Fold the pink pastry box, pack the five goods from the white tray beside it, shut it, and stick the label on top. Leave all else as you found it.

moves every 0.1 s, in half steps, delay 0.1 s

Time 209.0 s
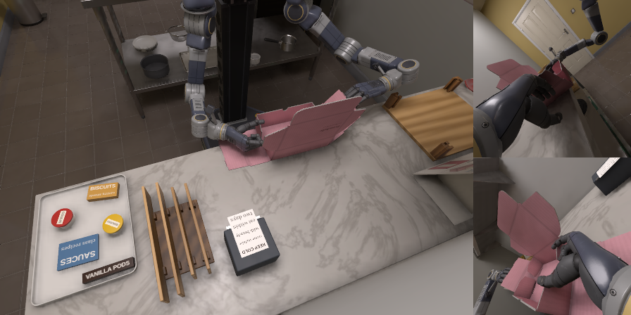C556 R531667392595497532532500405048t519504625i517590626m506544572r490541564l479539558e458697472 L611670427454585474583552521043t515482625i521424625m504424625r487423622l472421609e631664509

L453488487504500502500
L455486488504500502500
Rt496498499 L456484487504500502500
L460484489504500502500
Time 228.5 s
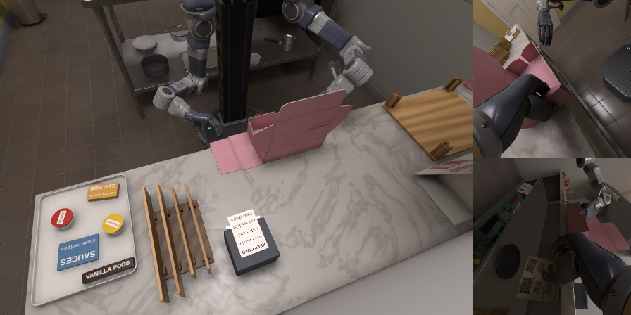C556 R483699407536568436593477528044t515517624i521576625m504576625r488576622l473579609e459700492 L576677417505600501597495525004t515460623i520441624m504442623r488442620l473443609e627648486

R510500446485510496500 L500502503
R499466461
R491444477
R492436486
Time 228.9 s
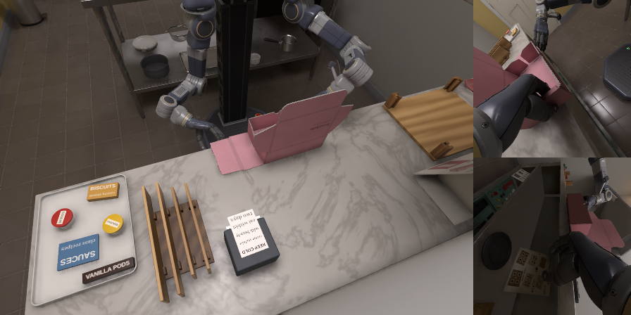C556 R484699397534561428594478526044t515517624i521576625m504576625r488576622l473579609e458700491 L576677417505600501597495525004t515460623i520441624m504442623r488442620l473443609e627648486

R501436487503496500500l499500500
R508436484506488501500 L498502501500500500500
R516438478510482500500 L498502501
R523444477516478501500e429448418
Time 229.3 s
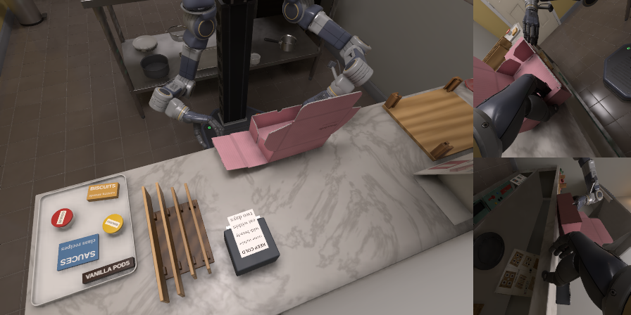C556 R484684393538563433592478531044t515517624i521576625m504576625r488576622l473578609e445696482 L576677417505600501597495525004t515461623i520441624m504443623r488443620l473443609e627648486

R529446475518476502500e438438409 Lt499477490
R536450474522474504500e455432402
R539454479526476506500e469426404
R540458486526482506500e483432418
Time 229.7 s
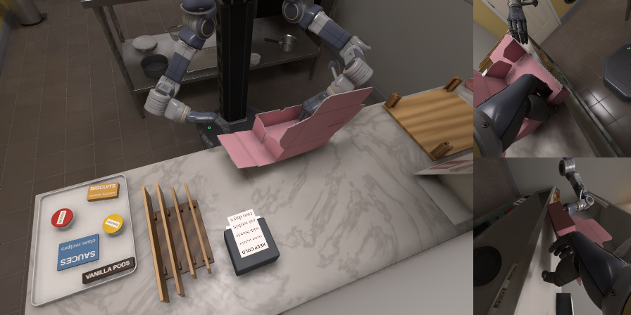C556 R492673388547574452586473544044t515517624i521576625m504576625r488576622l473578609e432683462 L576677417505600501597495525005t516463624i520442624m504444622r488443620l473443609e627648486

R536460496526488506500
R535464504528492505500l499502499
R533468506526494506500
R532470507527494507500l498504499 Lt496475489
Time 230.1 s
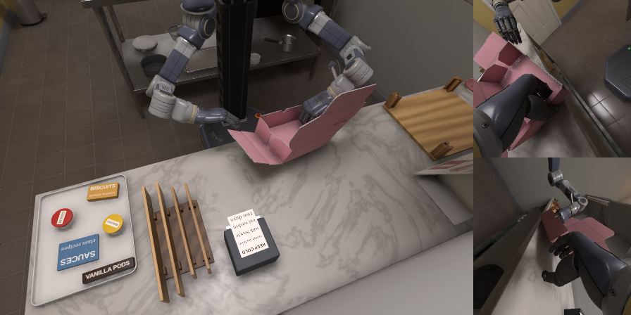C556 R498666387548583471583468545044t515517624i521576625m504576625r488576622l473576609e430670447 L576677416505600501597495526005t517463624i519441624m504445622r488443620l473443609e627648487

R529474506523496505500
R516486506512498503500l499503500
R505494504
hold
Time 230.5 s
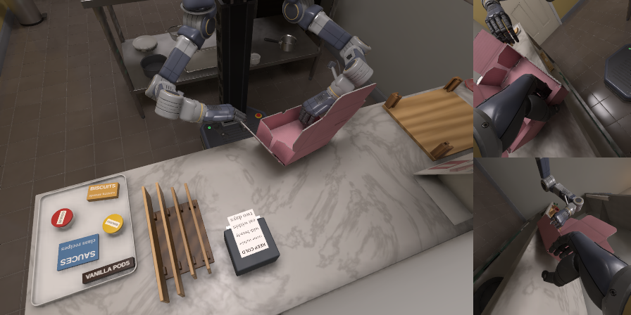C556 R504661389545588486583464542044t515517624i521576625m504576625r488576622l472578608e433664440 L576677416505600501597495526005t517463624i519441624m504445622r488443620l473443609e627648487

Rl499502500
R498504501498500501500 Lt495475489i501515494m500506497
R492516499502502506500
R489526498503502510500l499503501
R488528497504502512500l500503501
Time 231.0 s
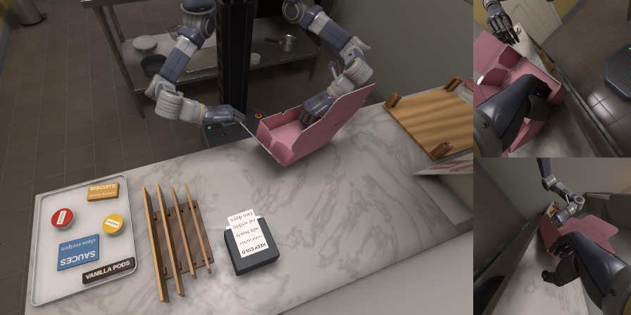C556 R503663388543589486584466542044t515517624i521576625m504576625r488576622l472578609e433664440 L576677416505600501596495526004t517463624i520441624m504446622r488443620l473443609e627648487

R489528498503502515500e493492500 Lt494475488i500514494
R488528501503504515500
R488528501503504515500
R490526500503502515500l499501499
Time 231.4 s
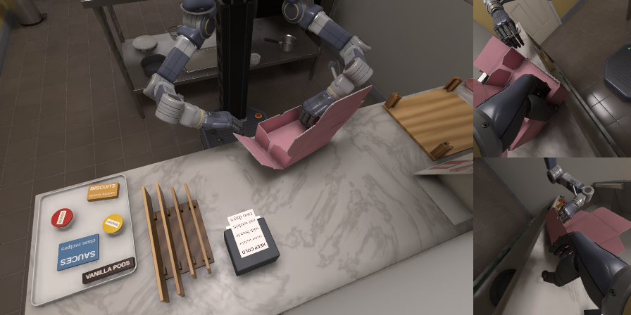C556 R500670388534593488588473539044t515517624i521576625m504576625r488576622l473580610e431664441 L576677416505600501596495526004t517462624i520441624m504446622r488443620l473443609e627648486

R493524500502500513500
R494522502503500510500
R492520506500502507500l500501500 Lt493477489i500516494m501505497
R488514514497502502500
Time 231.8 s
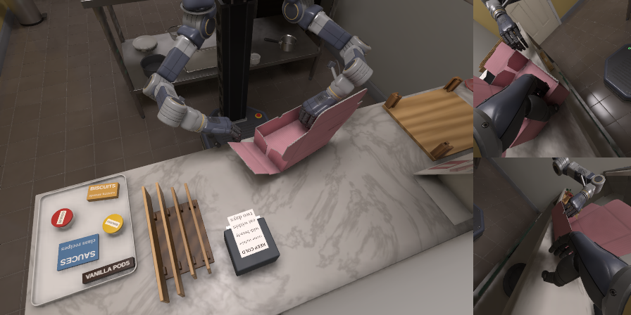C556 R497676387525596490591480537044t515517624i521576625m504576625r488576622l472579609e431663440 L576677416505600501596495526004t516461623i520440624m504445622r488443620l473443609e627648486

R485508523494502499500
R482506530493502497500
R482502533491502494500l499500500e481524538
R481502536490504493500
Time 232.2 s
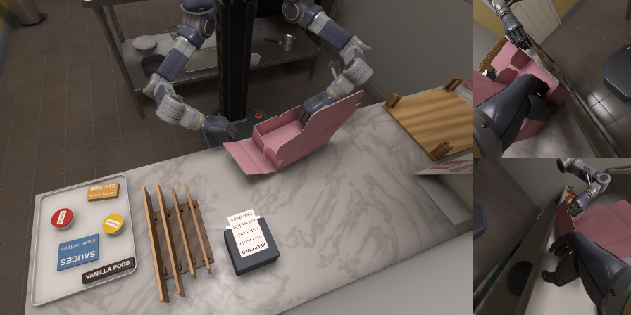C556 R494678391524596486591482536044t515517624i521576625m504576625r488576622l473580609e429668446 L576677416505600501597495526004t516461623i520440624m505444622r488443620l473443609e627648486

R477506541486506490500
R470514551475508486500l500499500
R466520559466512483500
R467522563463512482500
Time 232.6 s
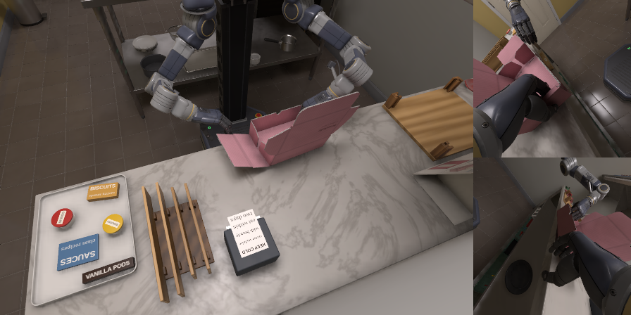C556 R489680400531591473592479534044t515517624i521576625m504576625r488576622l472579609e426678461 L576677416505600501597495525004t514461623i520441624m505443622r488443620l473443609e627648486

R474518556468510486500
R487508529483506493500e535532559 Lt498478491i500513495m500509497
Re506506515
hold
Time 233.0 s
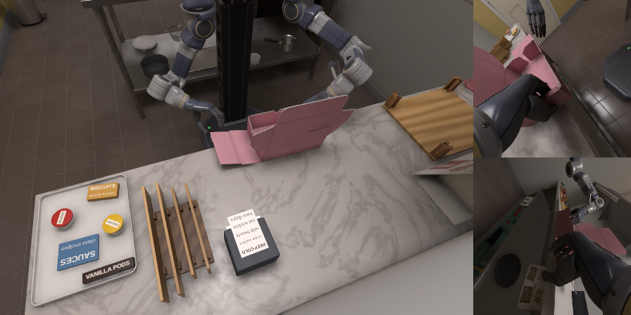C556 R483683409537579450592477532044t515517624i521576625m504576625r488576622l472578609e436692483 L576677417505600501597495525004t512461623i520441624m504442623r488442620l473443609e627648486

hold
R501500502500500500500
Lt499481492i500511496m500507497
Lt499492497i500505499m500503499r500501500
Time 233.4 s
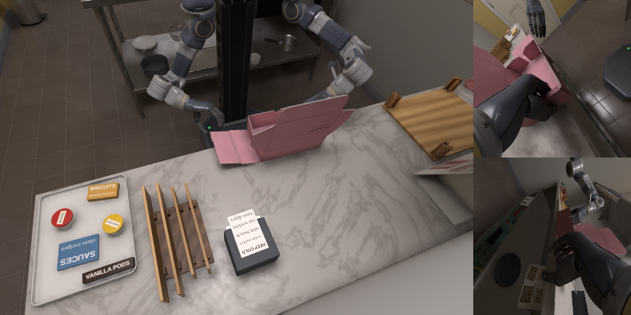C556 R483683409537579451592477532044t515517624i521576625m504576625r488576622l472578609e435692483 L575677417505600501597495525004t512461623i521442624m504442623r488442620l473443609e627648486

Lt500501500i500499500m500499500r500499500
Lt500502500i500498500m500498500r500498500l500498500
Lt500503500i500497500m500497500r500496500l500496500
Lt500503500i500496500m500496500r500495500l500495500
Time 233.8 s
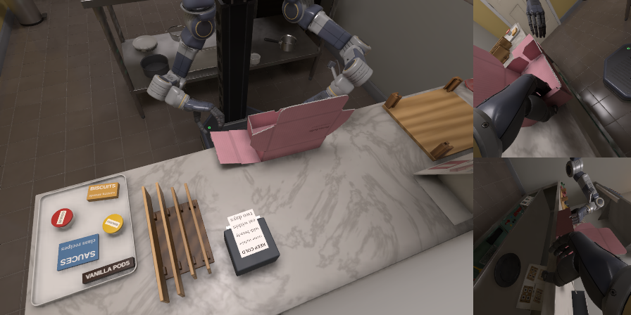C556 R483683409537579451592477532044t515517624i521576625m504576625r488576622l472578609e435692483 L576677417505600501597494525008t513463624i521440625m504441623r488441620l473442609e627648486

R500498503 Lt501514500i500488500m500490501r500490501l500490500
Lm500489502r500490501l500490501
Lt502511501i500494501m500493502l500490500
Lm500497501l499493500
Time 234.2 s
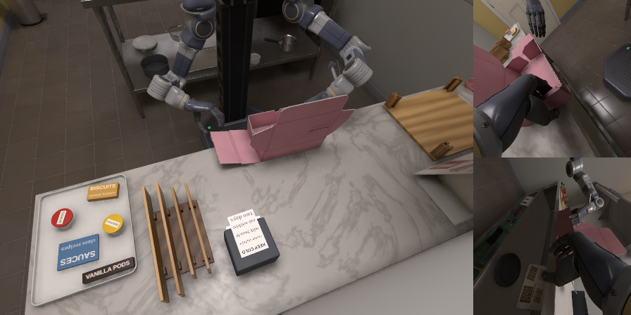C556 R483683409537579451592477532044t515517624i521576625m504576625r488576622l472578609e435692483 L576677417505600501597494525028t513474624i521430625m504431624r488432621l473432609e627648486

Lr499498500
hold
Li500499500
L498492501
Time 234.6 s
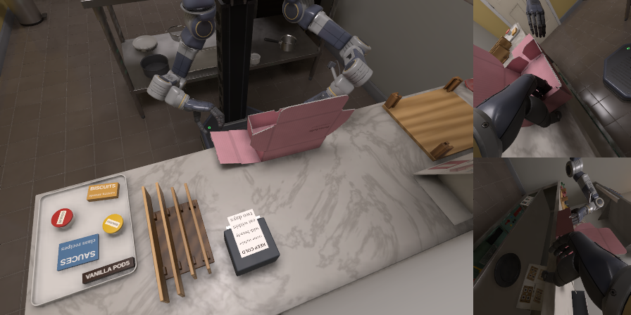C556 R483683409537579451592477532044t515517624i521576625m504576625r488576622l472578609e435692483 L576677417505600501597495525035t515478625i521429626m504429625r487428621l472426609e627648486

L497486500
L497478500500498503500
L500472500498496504500
L504470502497494507500
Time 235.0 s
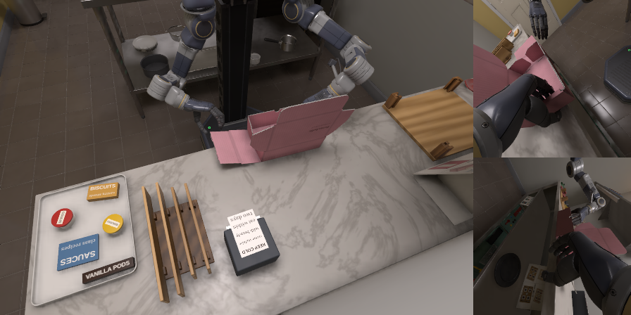C556 R483683409537579451592477532044t515517624i521576625m504576625r488576622l472578609e435692483 L575675416504600501597495525035t515478625i521428626m504428625r487427621l472426609e627647486

L502470503497494507500
L501480504
L500492503500498500500
hold
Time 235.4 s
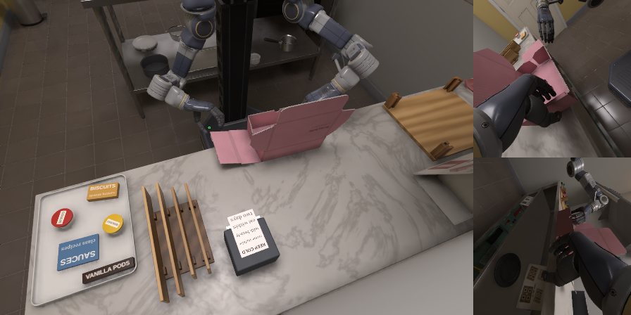C556 R483683409537579451592477532044t515517624i521576625m504576625r488576622l472578609e435692483 L575669416501600500596499529035t515478625i521428626m504428625r487427621l472426609e628646486

hold
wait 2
L500476503500496500500
L501456504500488503500e508478501
L504458502497472507500e516484516
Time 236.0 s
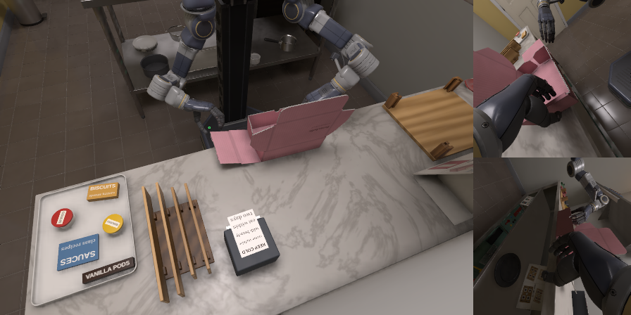C556 R483683409537579451592477532044t515517624i521576625m504576625r488576622l472578609e435692483 L575669416501600500595499530035t515478625i521428626m504428625r487427621l472426609e628645486

L510474500498458511500
L514484500498450514500
L514492500496448515500
L512502499495454513500
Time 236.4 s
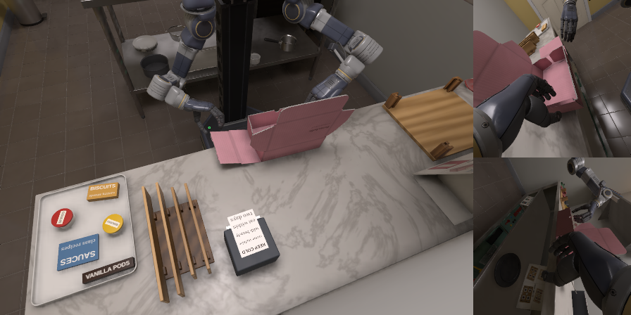C556 R483683409537579451592477532044t515517624i521576625m504576625r488576622l472578609e435692483 L577661416494600498583506556035t515478625i521428626m504428625r487427621l472426609e632645492

L508512501497464510500
L504520502499480506500
L501524502
L500526500e499512508
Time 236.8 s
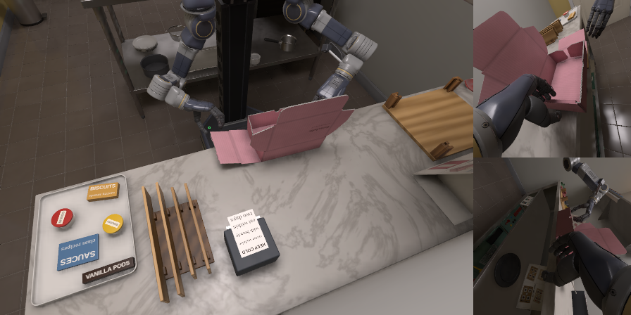C556 R483683409537579451592477532044t515517624i521576625m504576625r488576622l472578609e435692483 L579663416487599493564513576035t515478625i521428626m504428625r487427621l472426609e633651499

L501530502m500499501e499512508
L502530503e499510506
hold
hold
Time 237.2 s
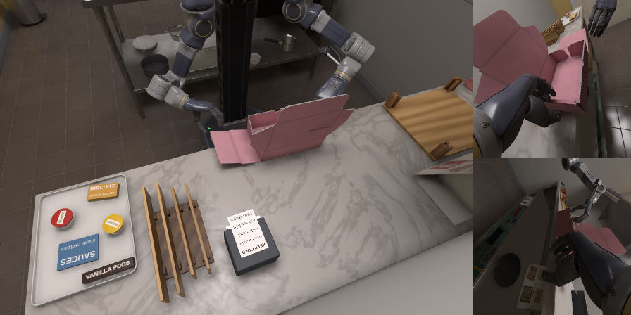C556 R483683409537579450592477532044t515517624i521576625m504576625r488576622l472578609e435692483 L578665415486599490563516576035t515478625i521428626m504429622r487427621l472426609e633653501

hold
Lm500498505
hold
L502520503t500504500i500496500m500492506r500496500l500496500
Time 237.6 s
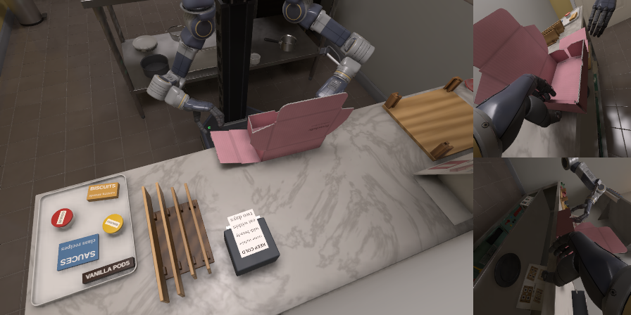C556 R483683409537579450592477532044t515517624i521576625m504576625r488576622l472578609e435692483 L578665415486599490564517575035t515478625i521428626m504430622r487427621l472426609e633653501

L502498503508502497500t500513500i500488500m500482506r500487500l500487500
L498476497507506495500t500519500i500481500m500475505r501484501l500482498
L477470477502524489500m499474503r500485500
L453474462494542482500m500491498
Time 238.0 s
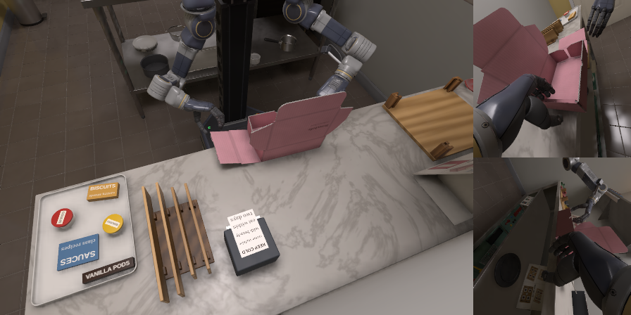C556 R483683409537579451592477532044t515517624i521576625m504576625r488576622l472578609e435692483 L579664415487599492564514575051t515486625i521420626m504419627r487419621l472417610e633651499

L440486454491552477500m500501497l500498500
R498504504497500500500 L442498453491554477500m500505498r500499500e453456418
R496528508488506497500 L451520459493548480500m500503499
R493550510479510495500 L463544470495536486500
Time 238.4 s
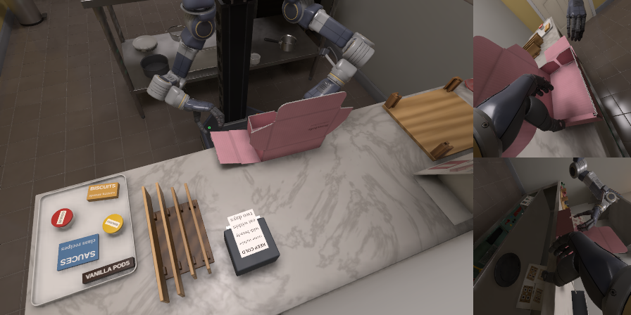C556 R483684409537578450592478532044t515517624i521576625m504576625r488576622l472578609e436692483 L568660405500599490589505546076t515498625i521408626m504407626r487408621l472406607e625641481

R492556503475512493500e620540554 L482566486497520492500
R496550491475514493500e619526535 L496578498
R501534474482512496500e568510513 L501574502
R505516459489510498500e514502495 L501562502
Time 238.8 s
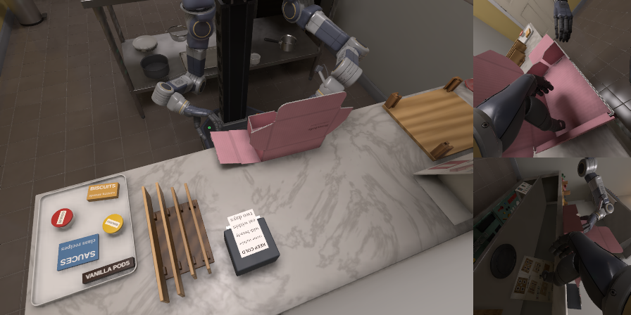C556 R482694408535566434593478528044t515517624i521576625m504576625r488576622l472578609e459700494 L563673400505599487595499530075t515498625i521408626m504408625r487408622l472407608e620645476

R507506451492510499500e488500487 L498550501
R505504452494508499500e481498484 L500540503
R503502470496506498500e487498489 L502534503
R502500486497502500500e495500496
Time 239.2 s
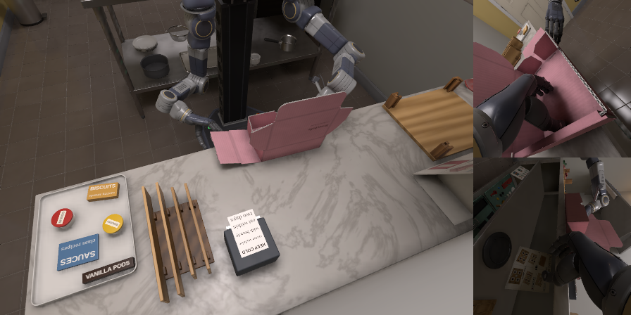C556 R483696399532561428595478523044t515517624i521576625m504576625r488576622l472578609e459700492 L563681400503599486595501530075t514498625i521409626m504408625r487408622l472407608e620650479

Lt502500500
R502500499 Li502498500
R500496500 Lt503500500
R499474496 Lt503499500
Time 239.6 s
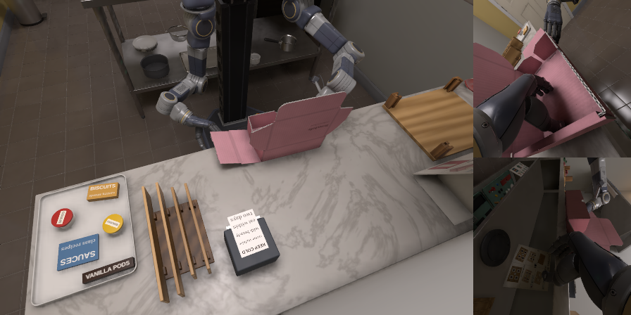C556 R483697397531560426595478522044t515517624i521576625m504576625r488576622l472578609e459700492 L562681400503599486595501530075t514499624i520410625m504408625r487408622l472407608e619650478

R501450492503498500500 Li502497500
R506438488506492501500
R511438485507486500500 Li502497500
R516440481512482499500 Lt503499501i503497500
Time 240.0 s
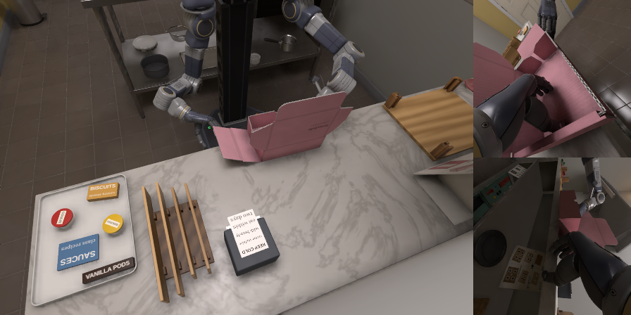C556 R483689396532561428595478523044t515517624i521576625m504576625r488576622l472578609e450698487 L563681400503599485595501530075t514498624i520409625m504408625r487408622l472407608e619650478

R521442478517478500500l501500500
R528446477522474504500 Lt504499501
R535452477525474504500r499501500e447430402
R540456481528478505500
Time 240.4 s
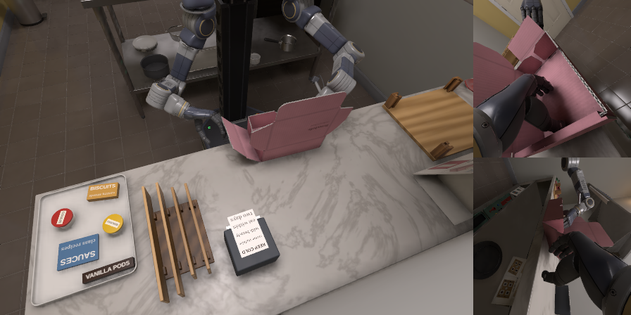C556 R488675392543570443590475536044t515517624i521576625m504576625r488576622l473579609e435688469 L562681400503599486595501530075t515499624i521409625m504408625r487408622l472407608e619650478

R539460489530482503500l499500500 Li502496501
R536462496530490503500
R536466502529494506500 Li502495500
R535468504529494506500
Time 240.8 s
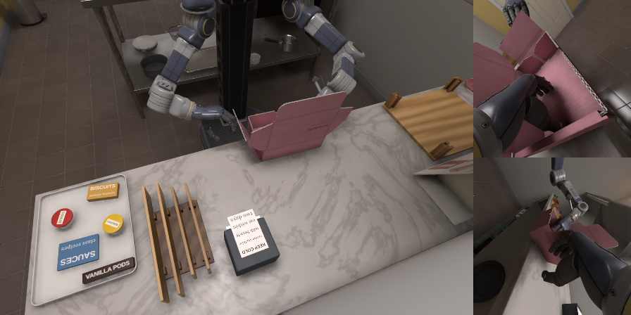C556 R497667390547582466585469542044t515517624i521576625m504576625r487577622l472579609e430674451 L563681400503599485595501530075t515498625i521409626m504408625r487408622l472407608e619650478

R532472504528496505500 Lt503499500
R520482503517498503500
Rm499501500
Li501495500
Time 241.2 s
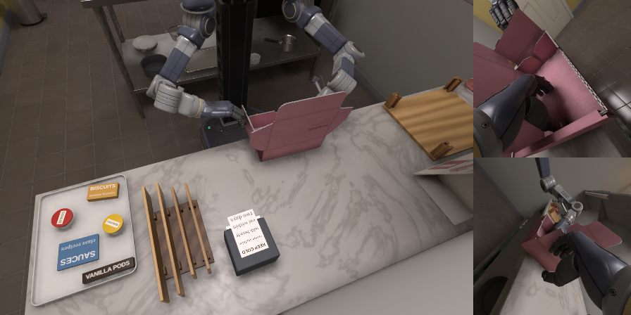C556 R503661392544588484585465539044t515517624i521576625m504576625r487577622l472579609e432667443 L563681400503599486595501530075t515498624i521409625m504408625r487408622l472407608e619650478

hold
R504500499503500500500
R517492503514500500500
R530484508529498499500
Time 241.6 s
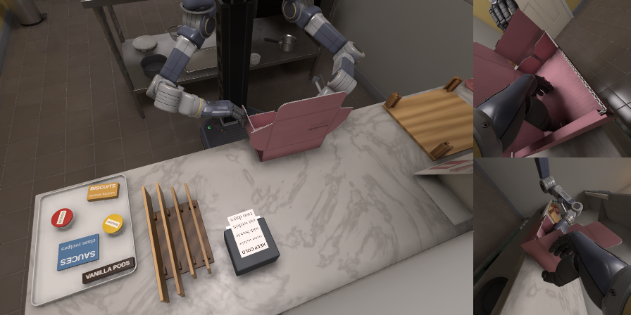C556 R503661392544588484585465539044t515517624i521576625m503576625r487577622l472579609e433667442 L563681400503599486595501530075t515498624i521409626m504408625r487408622l472407608e620650478

R535482512533498501500
R538484512531498502500e515480477
R541490513524500503500m501501501 L500534503502500496500t503500501
R541496513515500504500
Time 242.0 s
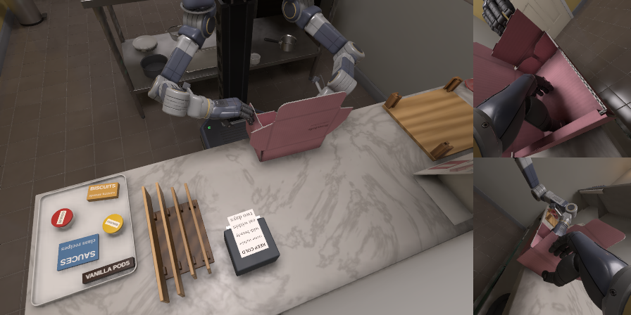C556 R510657395544590505585457531044t515517624i521576625m503576625r487577622l472579609e436663437 L563681400503599486595501530075t515498624i521409626m504408625r487408622l472407608e619650478

R541506513509500506500 Li501494499
R540514511505500507500m500502500 L502534503
R534526510502500506500m500503500 Lt501497500i500498500m500501500
R530536508499500506500i500502501 Lt501493500i500502500m500502500
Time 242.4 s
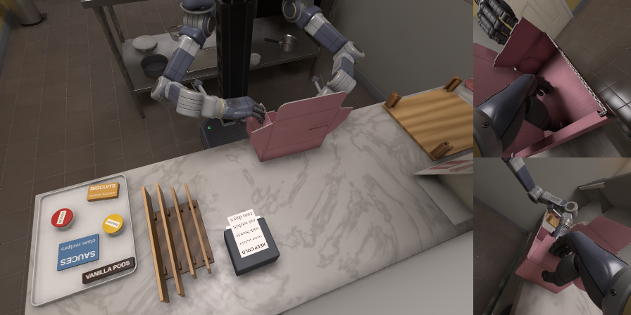C556 R517658398541590512586457527043t515517624i521575625m504575626r487577622l472579609e440663435 L562681400503599485595501530075t515499625i521410626m504408625r487408622l472407608e619650478

R521542505495500511500i500503501
R511544502494500516500m500503501e497498500
R506544501493500525500i500502500 Lt501495501i501501501
R502542499490500534500i500500499 Lt501496501m500499500
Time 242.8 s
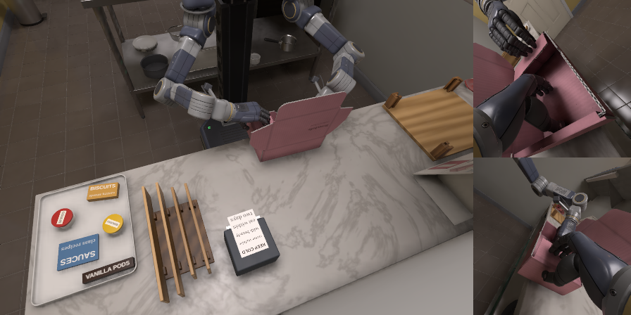C556 R522666400533594510589465528045t515517624i521577626m504577625r487577622l472579609e441664435 L562681400504599485595501530074t514499624i520409625m504410625r487408622l472407608e619650478

R506540501484500546500i500499500 Lt501497501
R511536502483500552500m500498500 Li501500500
R507522500488500535500 Lt502498500
Ri500498500m500498500
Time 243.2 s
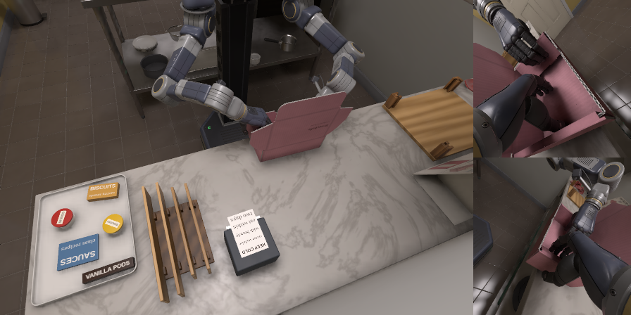C556 R523675400502600501595498530046t515517624i521578626m504579626r487577622l472579609e444657430 L562681401503599485595501530074t513498625i520410625m504409625r487408622l472407608e620650479

Ri500498500m500498500
hold
Rm500498499
Rt500502500r500497500l500497500
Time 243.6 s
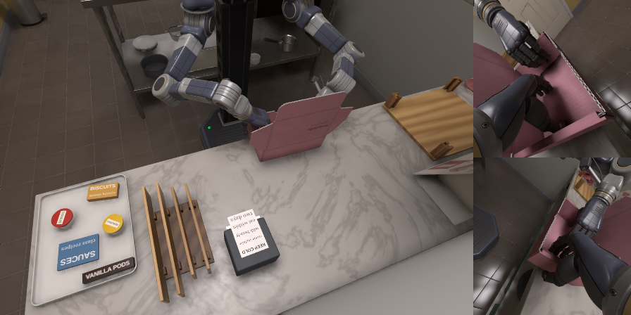C556 R523675400497600499595503530045t515517624i521577626m504578626r487577622l472579609e444656429 L562681400504599485595501530075t514499624i520409625m504409625r487408622l472407608e620650478

R499502498502494499500t500505500r500495500l500495500
R497504500503488498500i500499500m500499500l500495500 Lt501499501
R494504499502488496500t500504500r500495500l500495500 Li501499501
R494504499503494493500t500504500r501500500l500495500
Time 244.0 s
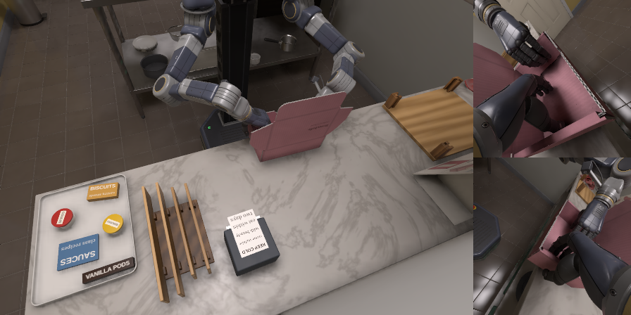C556 R522676400499600500594502535041t515521624i521577626m504577625r487573622l472574609e445656429 L562681400504599485595501530075t514499624i520410625m504409625r487408622l472407608e619650478

R493504497503500490500t500504500l500495500
R490504497503500490500t500504500l500495500 Lt501498500i501499500
R490502497504500492500t500504500l500495500 Lt502496500i501500500
R492502496504500492500t500504500l500495500 Li501501500
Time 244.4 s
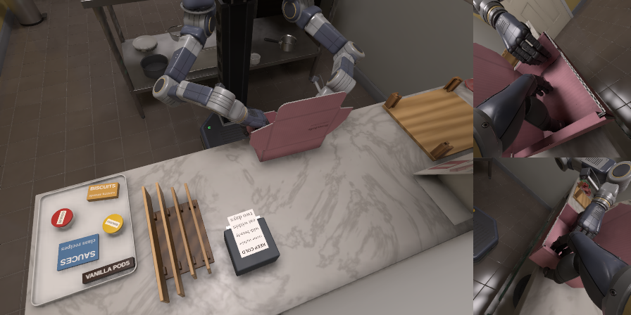C556 R521676399505600502593495537037t515526624i521578626m504577626r488574622l472567609e444658430 L562681400504599485595501530074t513499624i520409625m504409625r487408622l472407608e620650478

R492500496504500492500t500504500l500497500 Lt502497500i501500501
R492500496504500492500t500504500l501500500e490504507
R492502496504502492500t500503500l501500500
R494502495503502490500t500503500 Lt501498501
